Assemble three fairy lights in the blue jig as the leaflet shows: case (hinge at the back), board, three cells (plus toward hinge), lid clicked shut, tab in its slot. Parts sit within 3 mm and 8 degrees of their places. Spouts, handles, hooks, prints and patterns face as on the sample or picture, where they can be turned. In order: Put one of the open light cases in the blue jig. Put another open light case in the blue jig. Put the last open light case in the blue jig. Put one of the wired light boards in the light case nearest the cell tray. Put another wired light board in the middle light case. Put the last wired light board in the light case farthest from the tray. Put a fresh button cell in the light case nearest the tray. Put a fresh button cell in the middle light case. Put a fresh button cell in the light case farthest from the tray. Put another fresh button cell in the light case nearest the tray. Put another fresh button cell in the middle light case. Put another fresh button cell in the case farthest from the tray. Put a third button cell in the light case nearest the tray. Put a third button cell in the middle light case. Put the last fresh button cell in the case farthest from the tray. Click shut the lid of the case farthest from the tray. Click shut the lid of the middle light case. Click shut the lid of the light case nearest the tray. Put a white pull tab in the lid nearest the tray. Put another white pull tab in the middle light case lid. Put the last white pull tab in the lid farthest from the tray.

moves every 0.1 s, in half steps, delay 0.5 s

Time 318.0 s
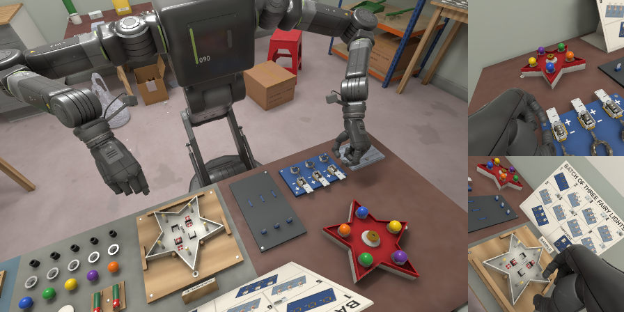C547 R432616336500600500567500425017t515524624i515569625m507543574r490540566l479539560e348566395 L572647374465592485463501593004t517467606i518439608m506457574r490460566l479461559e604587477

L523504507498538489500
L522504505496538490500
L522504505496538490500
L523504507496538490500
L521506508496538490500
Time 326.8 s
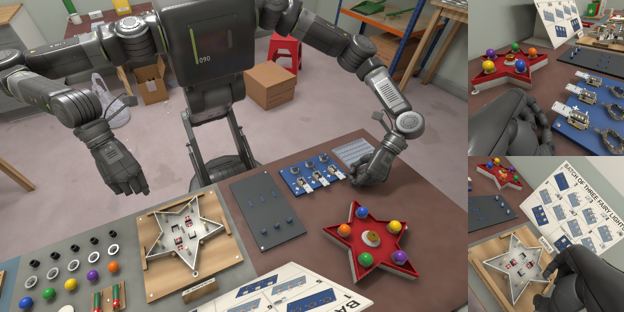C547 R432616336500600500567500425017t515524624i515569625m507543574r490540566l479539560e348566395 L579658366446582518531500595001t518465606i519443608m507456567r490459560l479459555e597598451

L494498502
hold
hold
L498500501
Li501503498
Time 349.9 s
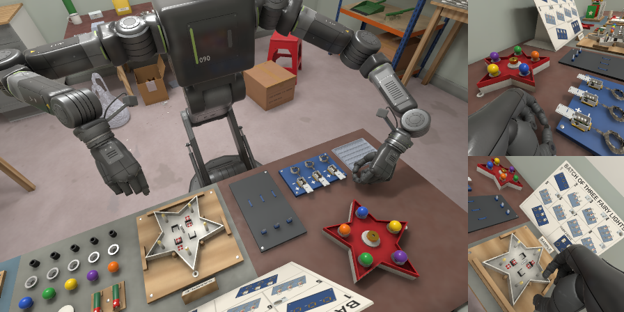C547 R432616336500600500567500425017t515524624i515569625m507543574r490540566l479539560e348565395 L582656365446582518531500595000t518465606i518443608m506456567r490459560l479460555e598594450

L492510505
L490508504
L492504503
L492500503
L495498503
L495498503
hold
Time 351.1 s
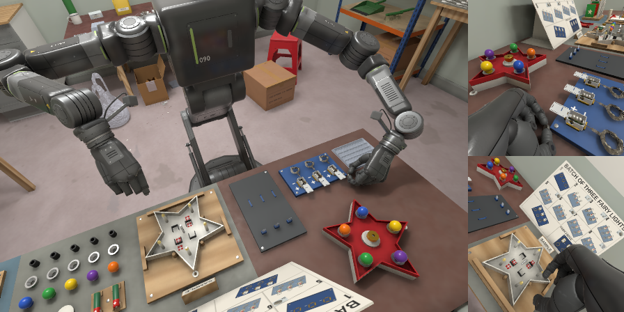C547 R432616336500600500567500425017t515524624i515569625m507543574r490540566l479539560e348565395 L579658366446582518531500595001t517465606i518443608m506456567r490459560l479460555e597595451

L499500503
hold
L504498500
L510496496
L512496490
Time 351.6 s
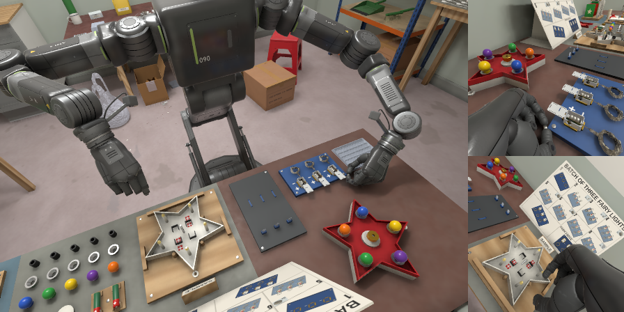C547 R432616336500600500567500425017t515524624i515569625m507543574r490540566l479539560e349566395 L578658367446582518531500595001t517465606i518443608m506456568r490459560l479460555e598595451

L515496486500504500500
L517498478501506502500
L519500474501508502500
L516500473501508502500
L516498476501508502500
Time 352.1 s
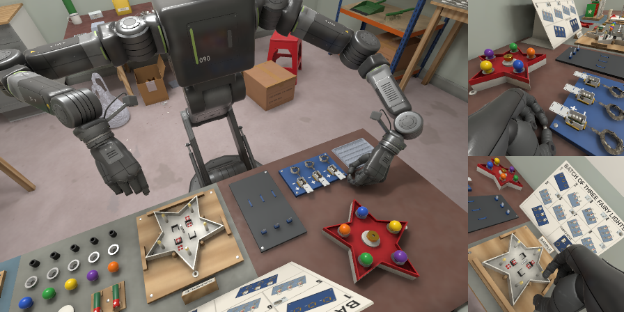C547 R432616336500600500567500425017t515524624i515569625m507543574r490540566l479539560e348566395 L579658367446582518531500595000t517465606i518443608m506456568r490459560l479460555e598595451

L512498481500506500500
L506502491500504500500
L503502498m500500499
L501502502
hold
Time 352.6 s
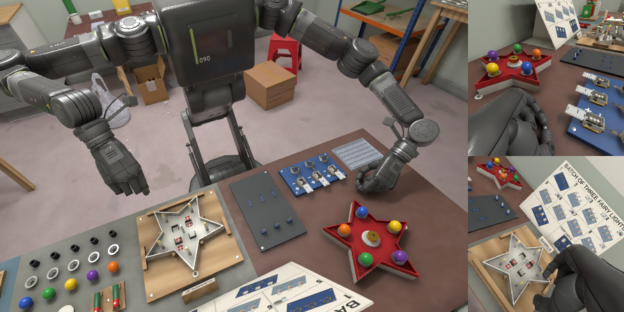C547 R432616336500600500567500425017t515524624i515569625m507543574r490540566l479539560e348566395 L584659360445581522537500593000t517465606i518443608m506456568r490459560l479460555e592596439

L501500502
hold
hold
Li500502499
Lt500499500i500501500
Lt500501500i500499500
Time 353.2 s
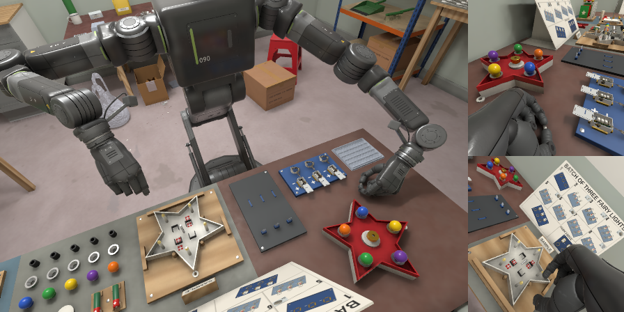C547 R432616336500600500567500425017t515524624i515569625m507543574r490540566l479539560e348566395 L585659358446581523539500592000t517465606i518443608m506456567r490459560l479460555e587596431

Lt500502500i500498500
hold
Li500497500m500500501r500500501
Lm500500504r500500502l500500502
L499496503m500500505l500501503
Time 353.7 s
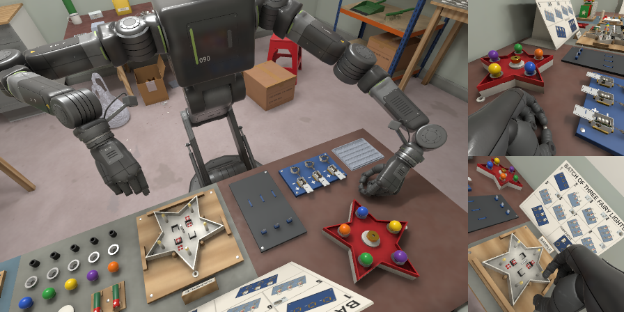C547 R432616336500600500567500425017t515524624i515569625m507543574r490540566l479539560e348566395 L585659358446581523539500592000t517465606i518443608m506456567r490459560l479460555e587596431

L499494503m500500505r500500502l500502503
L501492502499496498500t500500501r500500502l501501503
L501490502499492498500m500500502r500500502
L502488503499484498500r500500502
L500490504499476498500r500500502l500500501
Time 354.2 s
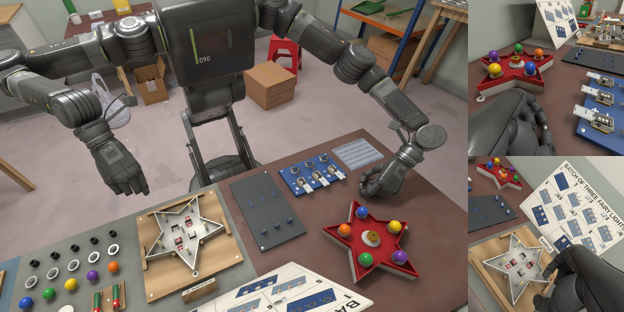C547 R432616336500600500567500425017t515524624i515569625m507543574r490540566l479539560e348566395 L585659358446581523539500592004t517467606i518440608m506456568r490459561l479460555e587596431

L503492508498470497500
L503496508498464497500r500501501e535486570
L502494506498462497500
L500496507500462496500
L502496506500460496500
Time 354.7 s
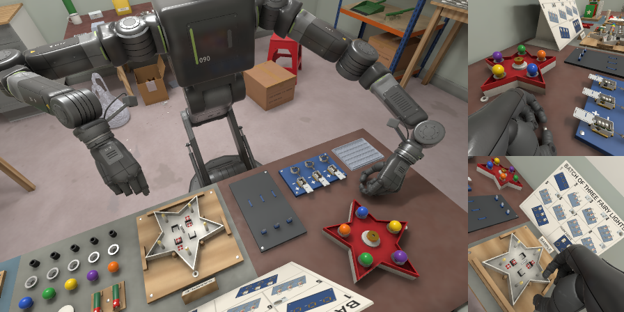C547 R432616336500600500567500425017t515524624i515569625m507543574r490540566l479539560e348566395 L585658358446582520533500594004t517467607i518439608m506456574r490459564l479461559e591596437

L502496506500460496500
L502496506501462494500
L502496506501462494500
L502496503500466496500
L499498503501470497500
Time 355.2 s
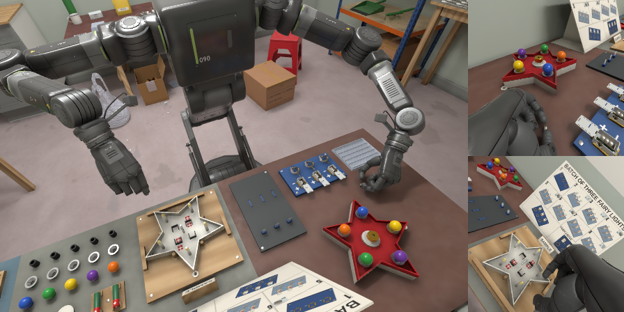C547 R432616336500600500567500425017t515524624i515569625m507543574r490540566l479539560e348565395 L585657359445584501502500600004t517467607i518439608m506456574r490460566l479461560e600592454

L499498503502472499500
L500496504502472499500e502498511
L500498504501472497500
L500498504502468496500e495534522
L502496503502464496500
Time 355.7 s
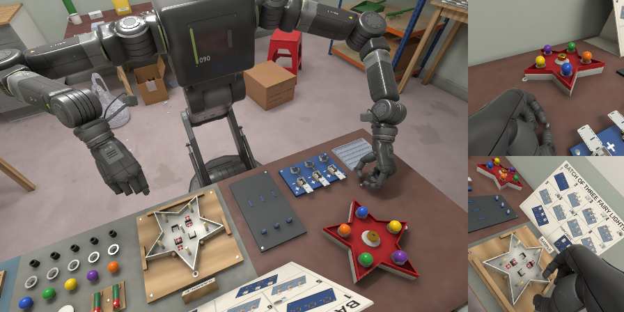C547 R432616336500600500567500425017t515524624i515569625m507543574r490540566l479539560e348565395 L586656360452586484468500595004t517467607i518439608m506456574r490460566l479461560e604584462

L504496502502462496500
L503496501502460496500
L501496502502460496500
L499496503502460496500
L499498503503464498500
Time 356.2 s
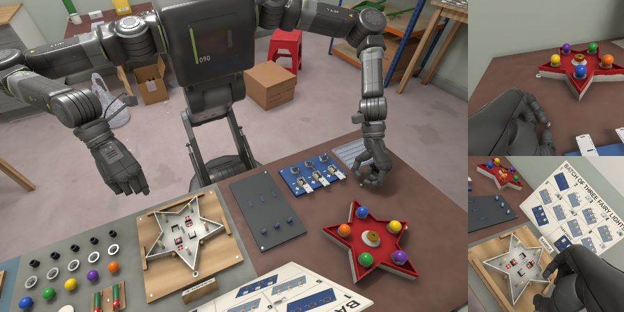C547 R432616336500600500567500425017t515524624i515569625m507543574r490540566l479539560e349566395 L586656360459587474447500585004t517467607i518439608m506456574r490460566l479461560e604585465

L499498503503468498500
L499498503503474498500
L500498500502482499500
L500498500503490501500
hold
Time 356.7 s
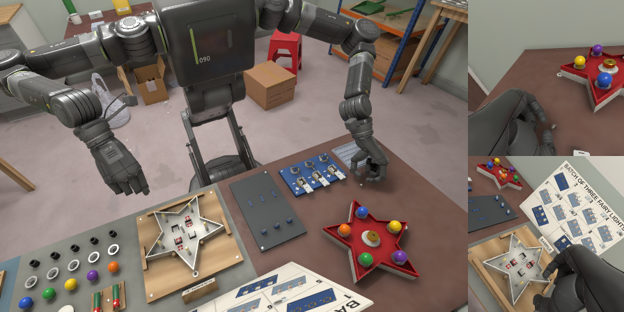C547 R432616336500600500567500425017t515524624i515569625m507543574r490540566l479539560e348566395 L587655361474589463419500558004t517467607i518439608m506456574r490460566l479461560e602592466

L500498500500498500500
hold
hold
hold
L497502495t500500499i500501499
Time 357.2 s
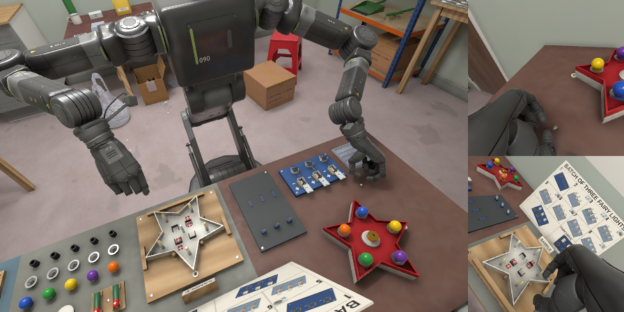C547 R432616336500600500567500425017t515524624i515569625m507543574r490540566l479539560e348566395 L587655361483591461408500540004t517467607i518439608m506456574r490460566l479461560e600595462

L495504489t500498499i500503499m500500499r500500499l500499498
L495506484500498500500t500498500i500502500m500500501r500500501l500499500
L495506484t500499500i500501500m500501500r500499500
L495508489t500498499i500501499m500500498r500500498l501500499
L500508496t500501500i500501500m500500501r500501500l501501500
L500506500t500499499i500502499m500500499r500500499l500500499
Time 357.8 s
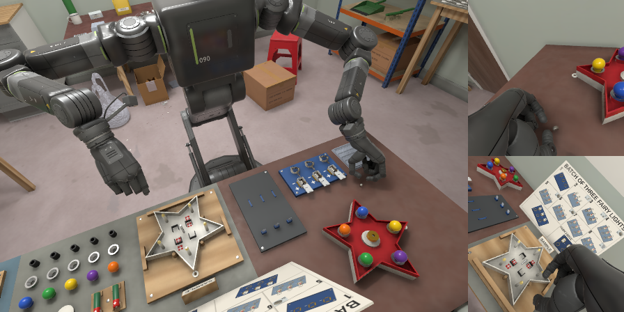C547 R432616336500600500567500425017t515524624i515569625m507543574r490540566l479539560e348566395 L587655360483591461408500539004t517467607i518439608m506456574r490460566l479461560e600596461

L501504502i500502500m500500498r500499498l500500498
Lt501500500i500500501m500500501r500500501l500500501
Lt500498500i500501500m500500499r500500499l501500500
Lt500500501i500499501m500500502r500500502l500500502
Lr500500501l500500501
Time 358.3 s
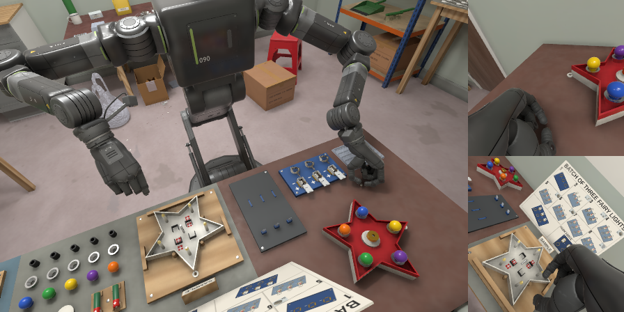C547 R432616336500600500567500425017t515524624i515569625m507543574r490540566l479539560e348566395 L586657357484591461408500538000t517464606i518441607m506457573r490460565l479461558e598598458

Lt500499501i500502501
Lt500496500i501505500
Lt500496500
Lt500496500i501505499
Lt500500499i500502499
L500498500t500499498i500503498m500500498r500500498l500500498
L500496500i500502498m500500497r500500497e502492496
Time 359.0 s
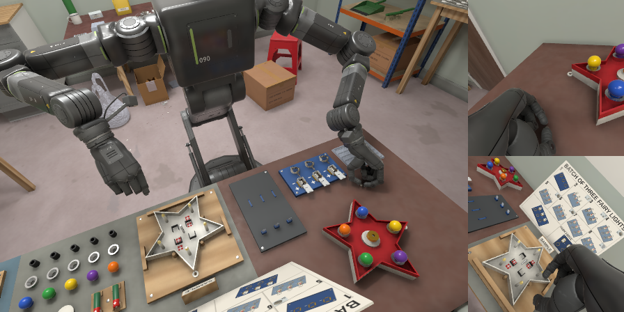C547 R432616336500600500567500425017t515524624i515569625m507543574r490540566l479539560e348566395 L586658357484591461408500538000t518464606i519442608m507457573r490460566l479461559e598598458

L500488500t500497499i500503499m500500497l501500497
L500478500m500500497r500500497l501499498
L497470502
L488464503500504500500
L469468503500514500500t501496498m500500499r500499499l500500499
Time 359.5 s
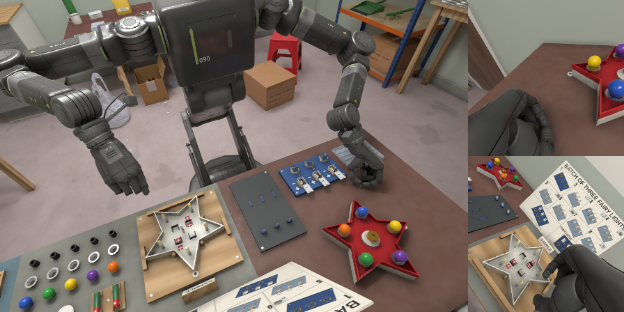C547 R432616336500600500567500425017t515524624i515569625m507543574r490540566l479539560e348566395 L586658357484591461408500538000t517462607i519446608m506457574r490460566l479461560e598598458

L449476506500524500500
L432486508500532500500
L421494510500538500500
L417498510500540500500e501496497
L415496508500540500500e500494493
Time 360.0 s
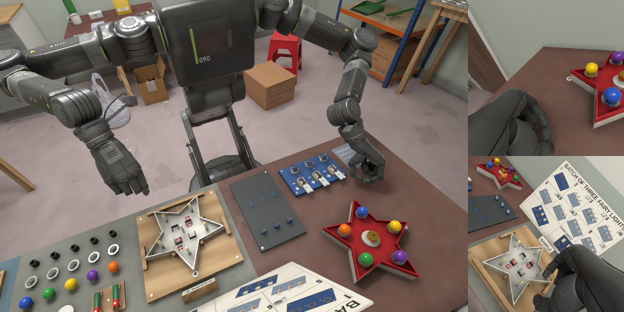C547 R432616336500600500567500425017t515524624i515569625m507543574r490540566l479539560e348566395 L585652357483591461408500539000t517462607i519446609m507457569r490460562l479460556e599595458

L417496507501538502500e498498489
L418496509501538502500e496502486
L427498508500534500500e496504486
L440502507500528500500e496504486
L460504504500520500500
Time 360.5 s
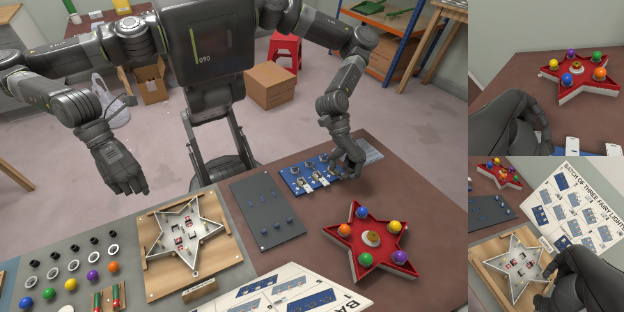C547 R432616336500600500567500425017t515524624i515569625m507543574r490540566l479539560e348565395 L566649359473591468423500564000t517462607i519446609m507457569r490459561l479460555e600594459

L481504503500510500500
L494502502
hold
hold
hold
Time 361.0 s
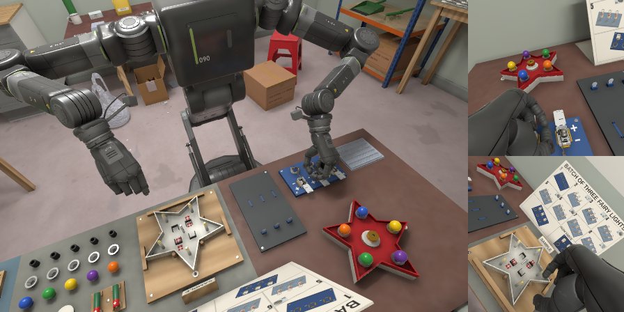C547 R432616336500600500567500425017t515524624i515569625m507543574r490540566l479539560e349565395 L545649362465591478448500585000t517462607i519446609m507457569r490459561l479460555e599595455

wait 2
L497500499
L493502500
L487506499498502501500
L485510498
L488510500
L496510500
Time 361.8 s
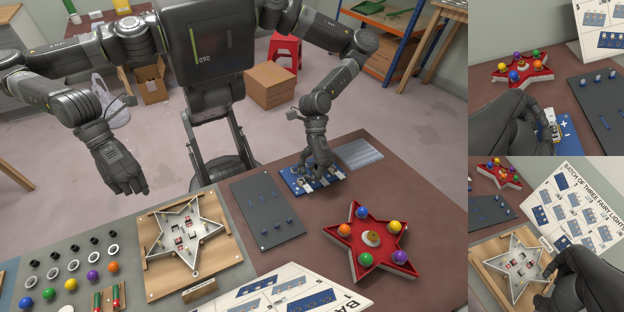C547 R432616336500600500567500425017t515524624i515569625m507543574r490540566l479539560e348565395 L543650362464591480451500587000t517462607i519446609m507457569r490459561l479460555e599595454

L500508500
L502506499
L502504499
L501504502
L501502502
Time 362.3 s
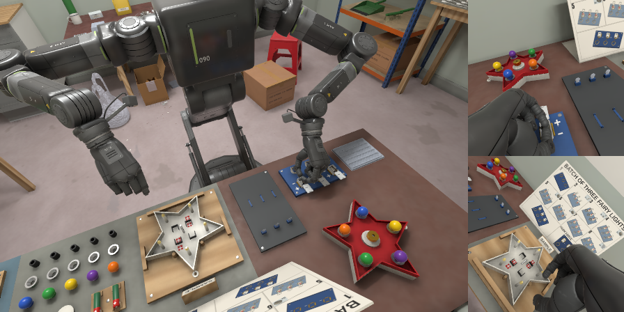C547 R432616336500600500567500425017t515524624i515569625m507543574r490540566l479539560e348565395 L539652361463591479452500588000t517462607i519446609m507457569r490459561l479460555e597597453

hold
hold
hold
hold
L503502501
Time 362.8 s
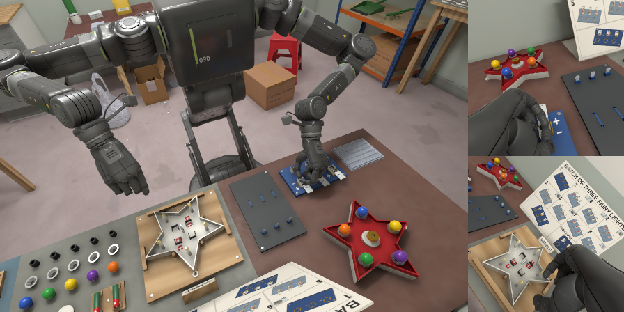C547 R432616336500600500567500425017t515524624i515569625m507543574r490540566l479539560e348565395 L539653361463591479452500588000t517462607i519446609m507457569r490459561l479460555e597598452

hold
L501500502
hold
hold
Lt500497499i500502499
Lt500499500i500501500
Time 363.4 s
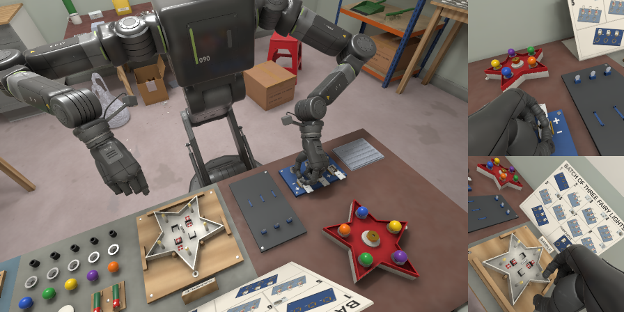C547 R432616336500600500567500425017t515524624i515569625m507543574r490540566l479539560e348565395 L540654361463591479452500588000t517462607i519446609m507457569r490459561l479460555e597598453

Lt500501500i500499500
Lt500502500
Li500498500
Lt500502500
hold
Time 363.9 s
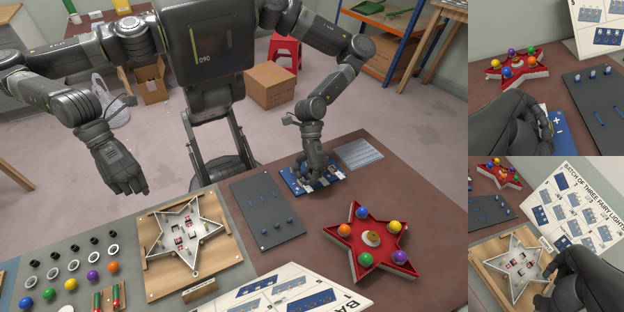C547 R432616336500600500567500425017t515524624i515569625m507543574r490540566l479539560e348565395 L540654361463591479452500588000t517462607i519446609m507457569r490459561l479460555e597599453

L500496500
L500492500502500499500t500501500
L501488502506504494500i500498499m500500501r500500501l500500501
L502490503509508487500t500499500i500499499m500500502r500500502l500500502
L500492504513512480500t500498500l500501502
L499496506516514473500m500500504r500500502l500501503
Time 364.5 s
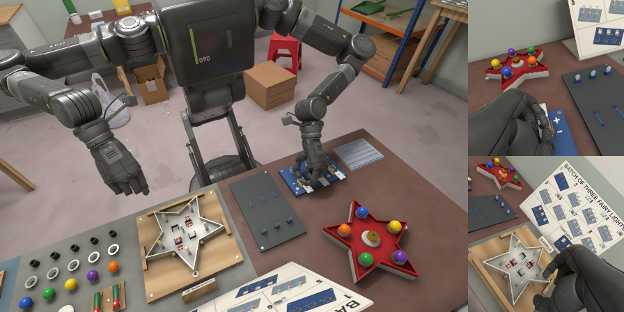C547 R432616336500600500567500425017t515524624i515569625m507543574r490540566l479539560e348565395 L540654361463591479452500588000t518464606i519444609m507457569r490459561l479460555e597599453

L500498507517514470500m500500502r500500502l500500502e492478458
L502500506515514474500m500500502
L502502503509508485500m499500502r500500502l501500501
L501506502503504493500
L501508502r500501501
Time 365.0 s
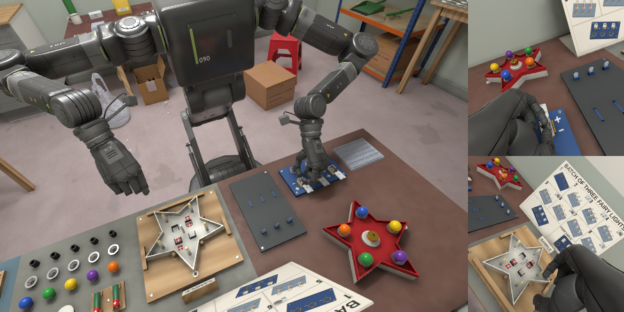C547 R432616336500600500567500425017t515524624i515569625m507543574r490540566l479539560e348565395 L540652362470595487457499590000t518464606i519443608m507457570r490459563l478460557e597596449

L501508502500500500500
L501508502
L500506500
L499498503
L499492503499500503500
